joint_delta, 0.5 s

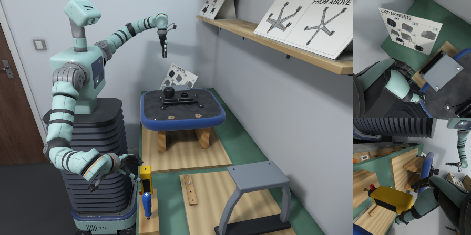R joints 1 46 46 82 142 -128 -87, 354 -551 220, 74 8 -67, -10 99 1, 72, tips 12 -3 105, 20 82 105, 5 82 105. L joints 97 84 -67 102 -109 124 -85, 440 267 452, 6 -68 -73, 7 -73 68, 52, tips 12 -7 104, 18 -72 105, 3 -71 105. Torso joints 298. Base. Camera 472 -1149 767, 3 88 -48, 100 -3 0

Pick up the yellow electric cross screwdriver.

R538462496459442491460501t500499500 L501500500500500501500499t500500500i500500500 B500500500
